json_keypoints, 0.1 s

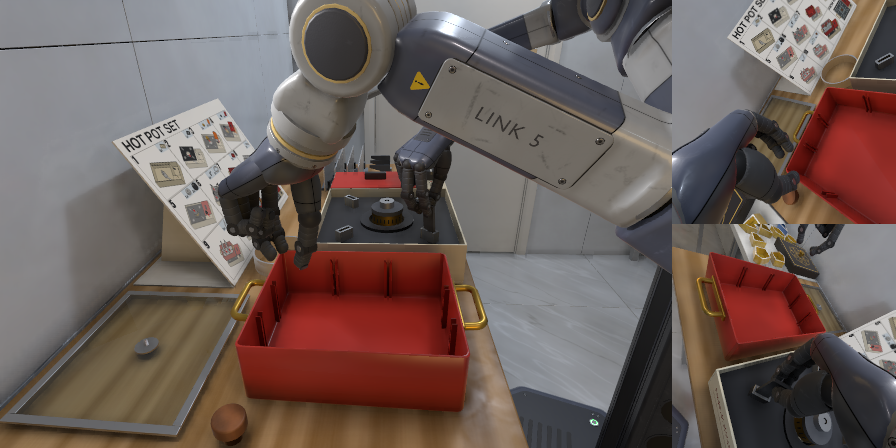R 316 117 126, -2 2 -100, 45 89 1, 0, tips 15 39 124, 24 53 126, 6 54 125, -10 42 56, -22 41 51. L 383 431 192, 0 0 -100, -97 26 0, 24, tips 15 -27 124, 24 -66 125, 7 -66 125, -10 -40 66, -21 -39 60. Base. Camera 161 735 399, 42 -80 -43, -89 -45 -5
{"right": {"points": [318.5, 114.9, 245.8, 311.2, 108.4, 125.7, 320.3, 126.2, 125.9], "thumb": [15.1, 38.9, 123.9], "index": [23.6, 53.3, 125.8], "middle": [6.0, 54.1, 125.2], "ring": [-9.9, 42.1, 56.1], "little": [-21.7, 41.5, 50.7]}, "left": {"points": [382.8, 431.1, 312.1, 361.6, 436.7, 192.1, 403.9, 425.3, 192.1], "thumb": [15.3, -27.3, 124.0], "index": [23.8, -66.4, 125.1], "middle": [6.6, -66.0, 125.1], "ring": [-9.8, -40.4, 65.8], "little": [-20.9, -39.2, 59.6]}, "base": [0.0, 0.0, 0.000]}

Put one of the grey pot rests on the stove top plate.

{"right": {"points": [318.1, 114.5, 244.0, 311.4, 107.8, 123.9, 320.5, 125.8, 124.1], "thumb": [17.3, 55.8, 117.9], "index": [22.0, 43.6, 121.8], "middle": [5.2, 47.0, 121.2], "ring": [-10.5, 41.6, 56.7], "little": [-21.3, 41.5, 50.6]}, "left": {"points": [382.8, 431.4, 312.0, 361.4, 437.2, 192.0, 404.2, 425.7, 192.0], "thumb": [15.2, -27.4, 124.0], "index": [23.7, -65.7, 125.1], "middle": [6.6, -66.1, 125.0], "ring": [-9.9, -40.3, 65.7], "little": [-20.7, -39.2, 59.7]}, "base": [0.0, -0.1, 0.000]}
